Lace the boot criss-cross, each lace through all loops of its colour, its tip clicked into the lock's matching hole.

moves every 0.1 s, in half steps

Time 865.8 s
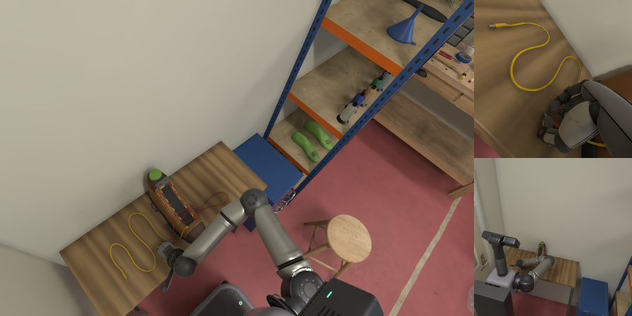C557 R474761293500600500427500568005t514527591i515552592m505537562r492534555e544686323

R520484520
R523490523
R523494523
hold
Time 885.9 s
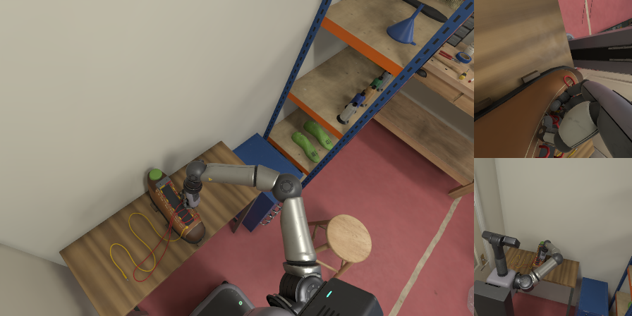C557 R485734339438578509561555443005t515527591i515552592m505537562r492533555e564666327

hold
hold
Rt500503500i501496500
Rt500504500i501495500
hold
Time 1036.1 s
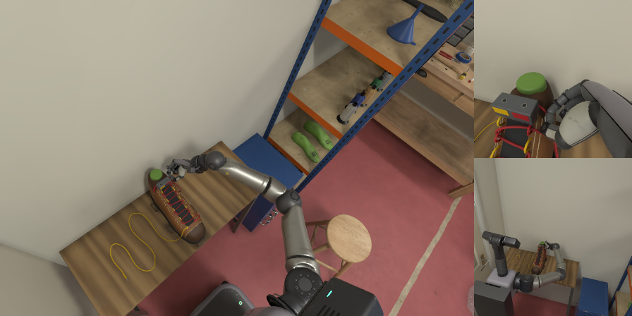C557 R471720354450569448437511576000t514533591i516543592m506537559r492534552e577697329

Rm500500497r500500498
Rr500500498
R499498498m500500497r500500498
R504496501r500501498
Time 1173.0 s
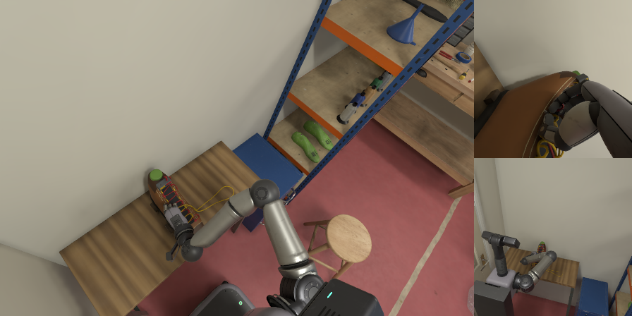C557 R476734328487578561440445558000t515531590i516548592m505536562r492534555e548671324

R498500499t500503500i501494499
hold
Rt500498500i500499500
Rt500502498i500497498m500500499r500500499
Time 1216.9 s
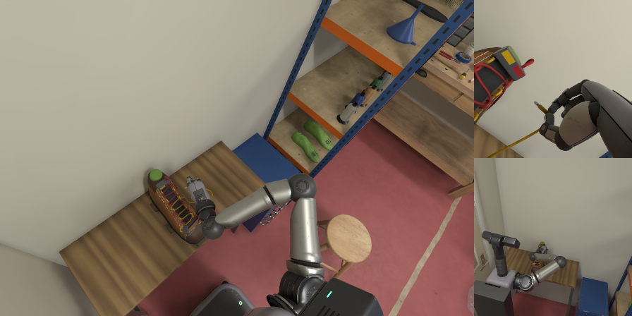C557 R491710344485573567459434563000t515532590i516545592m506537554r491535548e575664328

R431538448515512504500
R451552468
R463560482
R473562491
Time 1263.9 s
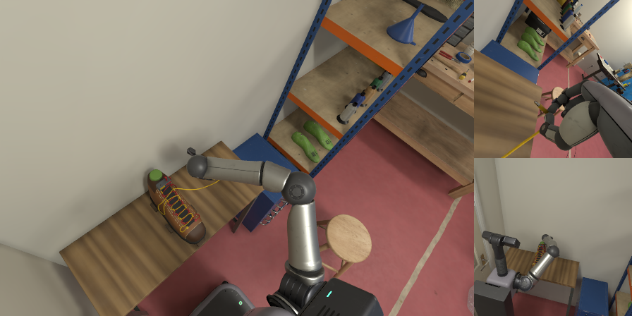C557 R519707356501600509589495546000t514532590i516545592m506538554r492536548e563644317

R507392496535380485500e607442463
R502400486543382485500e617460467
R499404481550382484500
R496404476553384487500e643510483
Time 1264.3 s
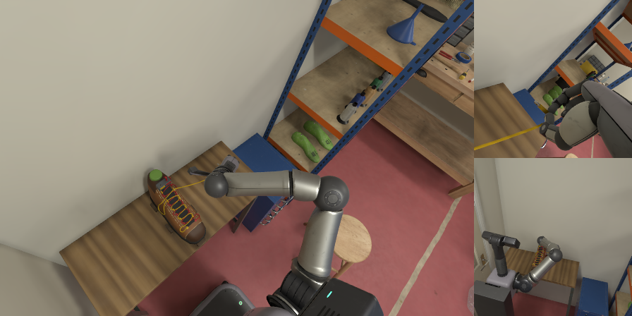C557 R519692355497595530544474586000t514532590i516545592m506538554r492536548e580636312

R495398472556386490500e658562505
R492384469561392498500e664616523
R492366469564398507500e651658530
R492344469565414520500e620660524
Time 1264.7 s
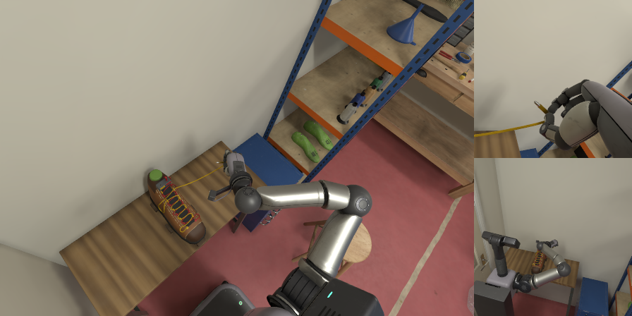C557 R517674352474583549493447585000t514532590i516545592m506538554r492536548e604648314

R493328471562430531500e585642516
R493320473556448544500e549602509
R492320475549460550500e526562505
R490324477541468555500
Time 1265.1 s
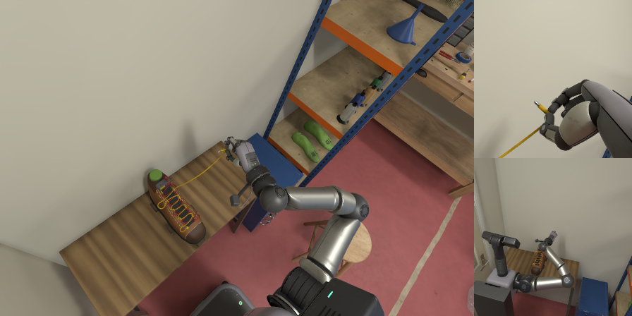C557 R515647348443558558485423562000t514532590i516545592m506538554r492536548e614666316

R487336478535472553500
R488366482527478545500
R490400485522484533500
R492438490513490520500
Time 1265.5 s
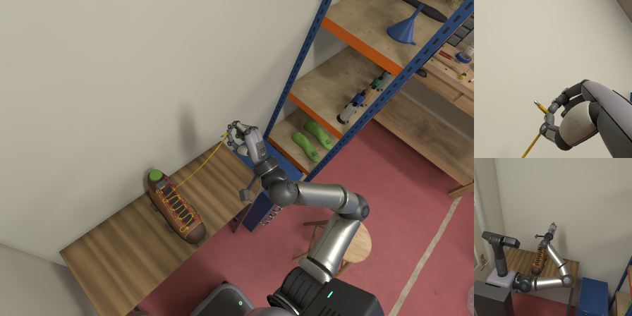C557 R513626345426534558498413549000t514532590i516545592m506538554r492536548e614665316

hold
hold
hold
hold
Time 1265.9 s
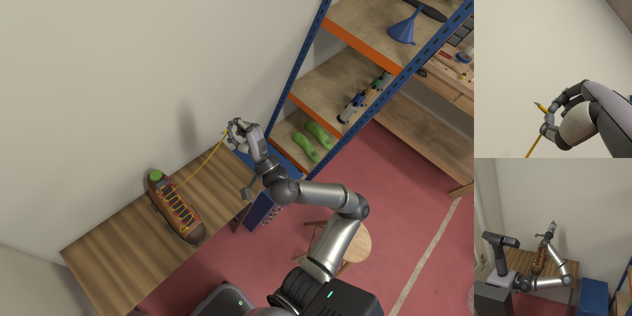C557 R513623345424531557500412547000t514532590i516545592m506538554r492536548e614664316

hold
hold
hold
R496500499
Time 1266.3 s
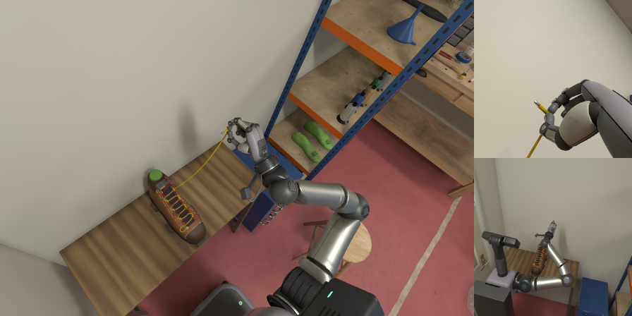C557 R513623345424531557500412547000t514532590i516545592m506538554r492536548e614664316

hold
hold
hold
hold
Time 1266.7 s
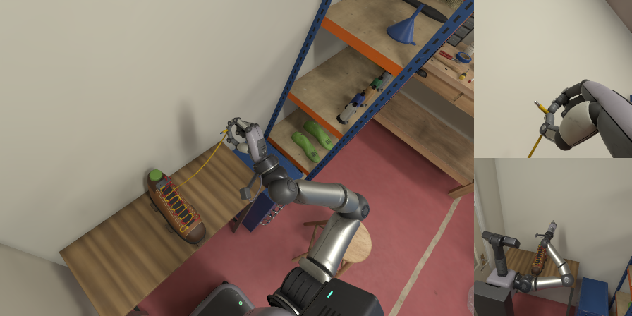C557 R513623345424531557500412547000t514532590i516545592m506538554r492536548e614664316

hold
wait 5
R503514503498498493500
R511534511494496482500
R526566526489494464500
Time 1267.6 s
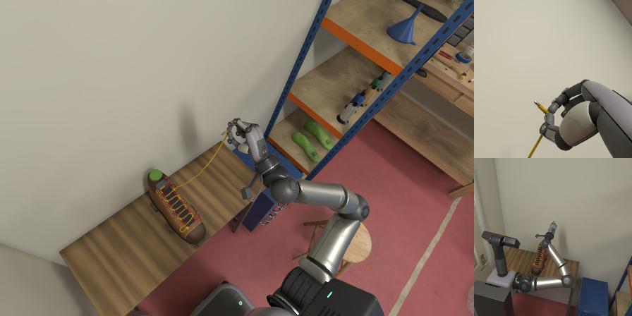C557 R513626346425535556495413548000t514532590i516545592m506538554r492536548e614665316

R539594539485492448500
R551620549480490437500
R554636554477488430500
R546650554480488428500
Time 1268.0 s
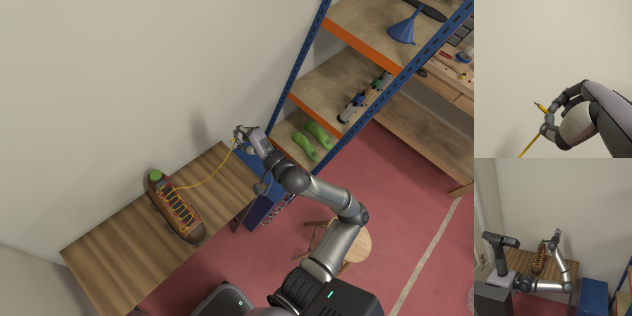C557 R522645353438562548466424556000t514532590i516545592m506538554r492536548e619675314

R532656552485490432500
R504662547497494443500
R478666542507500458500
R448664534521506477500
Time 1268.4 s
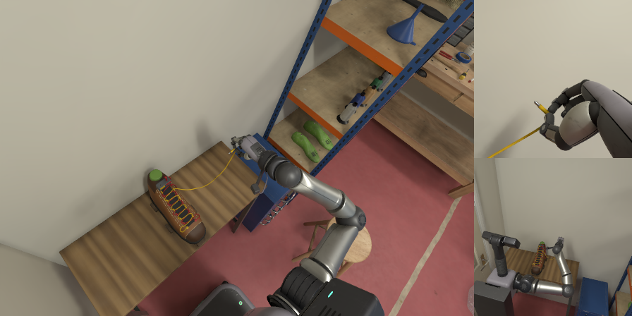C557 R523670361457579545445438556000t514532590i516545592m506538554r492536548e621681313

R422658522531510492500
R403642507541510503500
R393628490547510511500e424456552
R388604470553508518500
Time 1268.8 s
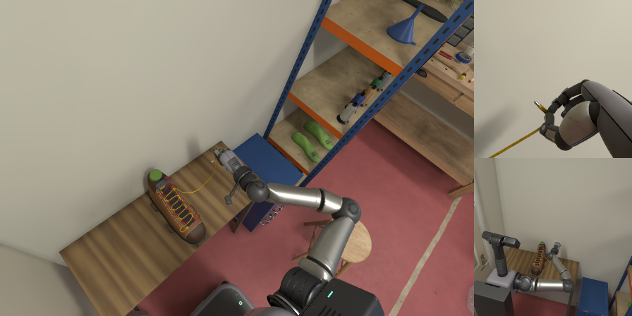C557 R510692364463568563448428547000t514532590i516545592m506538554r492536548e616677317

R385580450557508526500
R386552432560506531500
R391534419560504531500
R397522412558504530500
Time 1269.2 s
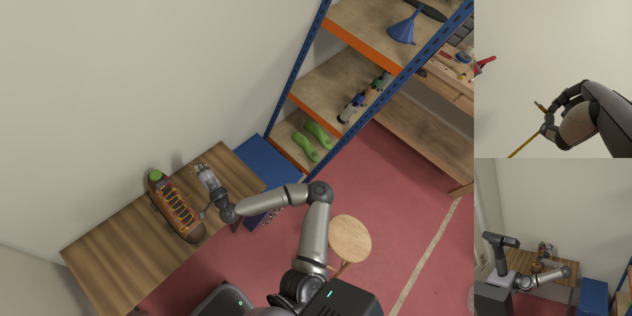C557 R493700356458540581461411524000t514532590i516545592m506538554r492536548e593672327

R405518414554506529500
R416526428545506525500e343544507
R430538444534504520500
R447552465522502512500
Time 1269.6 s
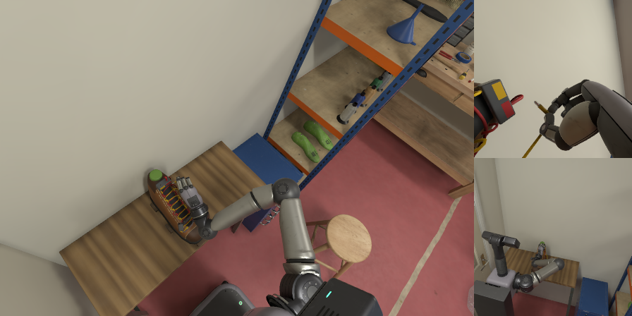C557 R481704346457515589473404503000t514532590i516545592m506538554r492536548e567677330

R460558481
R469558492
R474552495
R484538498
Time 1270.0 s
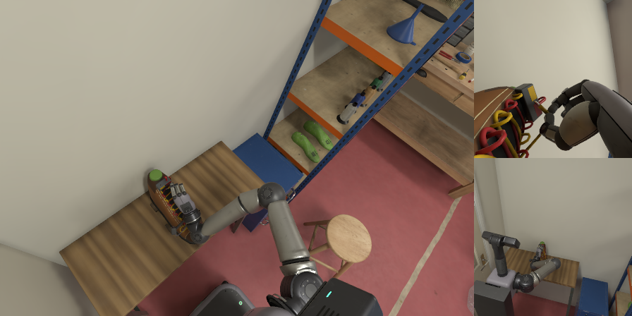C557 R476712345457511590474403500000t514532590i516545592m506538554r492536548e558684328

hold
hold
R499502498
hold
hold
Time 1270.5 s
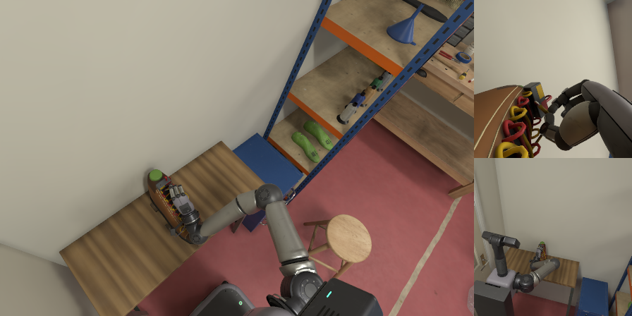C557 R475714345457511590474403500000t514532590i516545592m506538554r492536548e556686328

hold
R493500496502498499500
R485502494505496497500
R480506490509490498500
R476506489511486499500
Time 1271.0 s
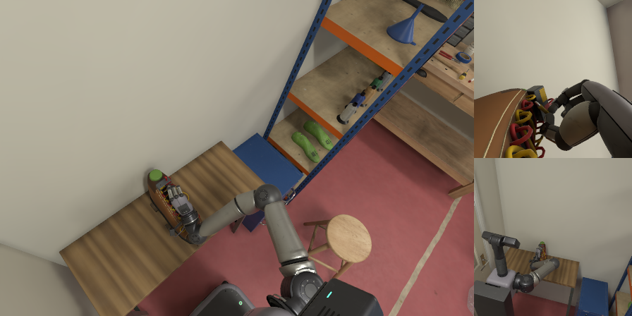C557 R473715344455510589473404497000t514532590i516545592m506538554r492536548e555686327

R476508489510484501500
R476508487508486502500
R479508486503494505500
R482508483498500506500
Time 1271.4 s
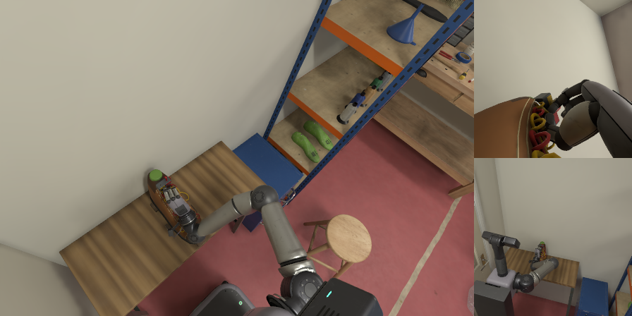C557 R469716343449506586475403492000t514532590i516545592m506538554r492536548e552687327

R485506486
hold
R493502496500502500500
hold
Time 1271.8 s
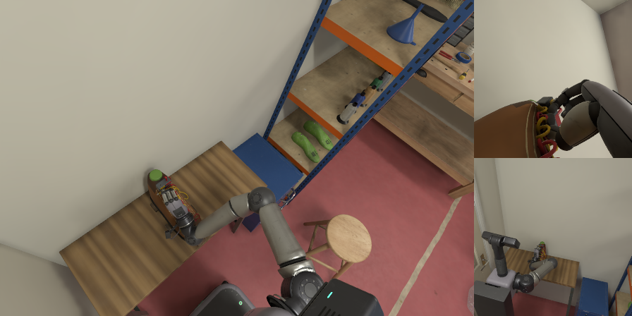C557 R468717341450506587476403493000t513533590i516545592m506538554r492536548e550688326

hold
hold
hold
R498500499499494498500
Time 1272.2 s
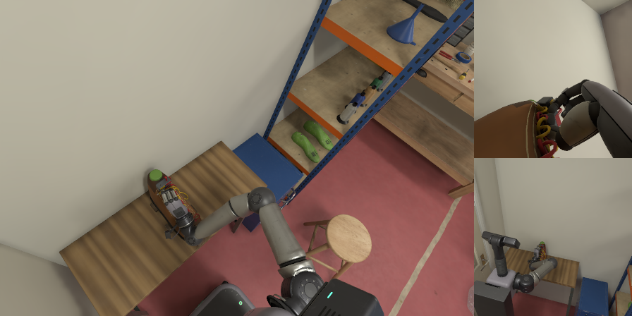C557 R468717341450506587476403493000t513533590i516545592m506538554r492536548e550688326

R498500499499488496500
R498500499498480491500
R498500499499476489500
R498498501497476489500i501495497
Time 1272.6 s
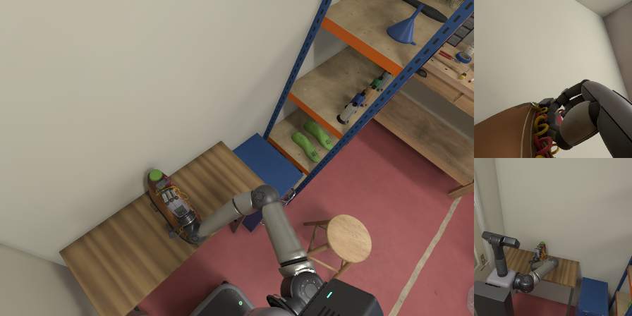C557 R468717341443509581473404492000t514534589i516544591m506538554r492536548e553686327

R498498499498478491500t501502499i500497499e527482509
Rt501502499i500497499
hold
hold
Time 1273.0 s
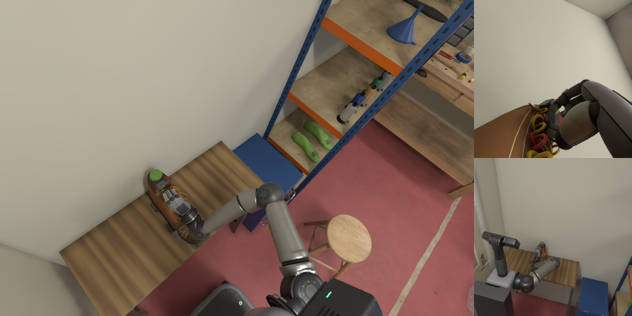C557 R468717341437512577470405490000t514534589i516543591m506538554r492536548e556684328

Rt501503499
Ri501497498
hold
Ri501496498
hold
Ri500497498
R499498498t501500499i500500499m500499502r500499502
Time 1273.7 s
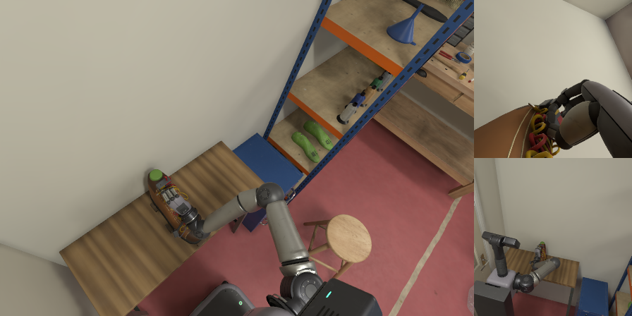C557 R468717341437512577470405490000t514535590i516543591m506538554r492536548e556684328

Rt501495500i499505500m499499505r500499504
R501496496t501493501i499508501m499499507r500499505
Rt501493502i499507501m500500505r500499505
Rt500493501m500500503
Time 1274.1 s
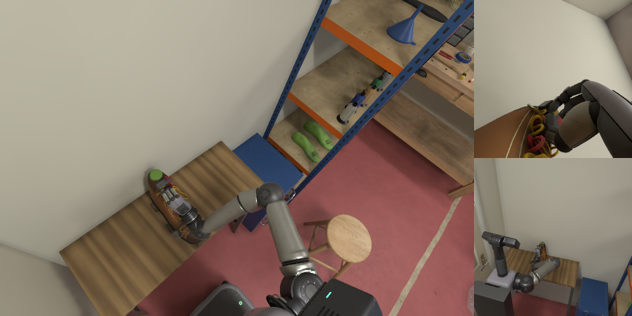C557 R468716341437512576470405490002t515530590i515551592m505536561r492534554e556683328

Rt500494501
Rt500495501m500500501
hold
R503500495t500496501
R509496490
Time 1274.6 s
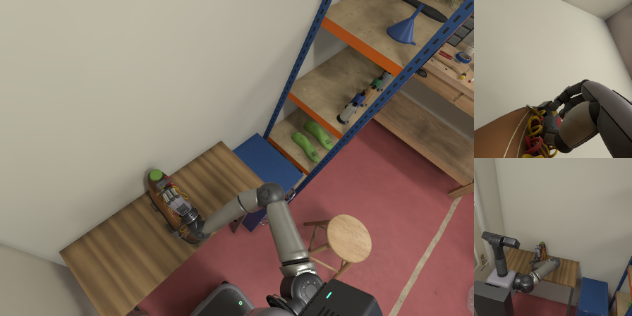C557 R468716340437512577470405490005t514526590i515552592m505536562r492534555e557683328

R512494485
R513492483
Rt501500500
Rt500503500
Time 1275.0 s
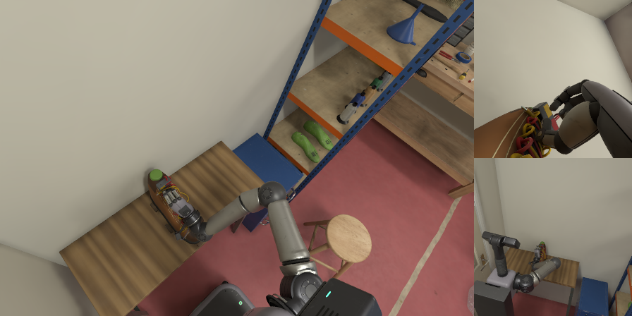C557 R470715339437512577470405490007t515524591i515552592m505536562r492534555e558682328

hold
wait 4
R501498496
hold
hold
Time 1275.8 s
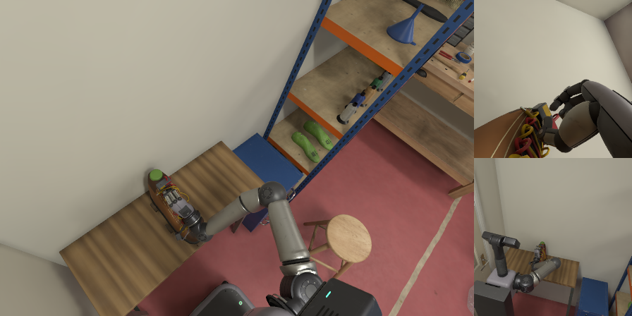C557 R470715338437512577470405490005t514527591i515552592m505536562r492534555e558682328

hold
R499498498499502498500
R493498496495512495500
R488500493491526487500
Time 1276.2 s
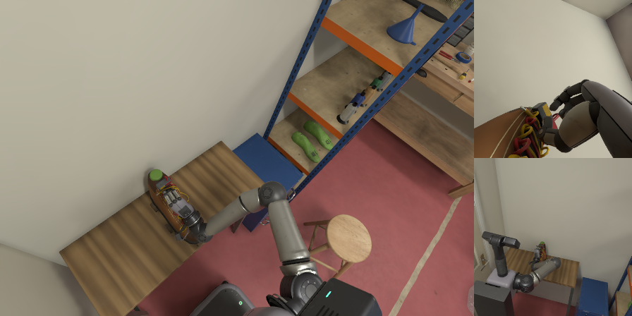C557 R470715338439513578469405492005t514527591i515552592m505536562r492534555e558682328

R476502487485546479500
R469504483481562470500e433514478
R462506481477574463500e412520466
R461508483475578462500e406522458
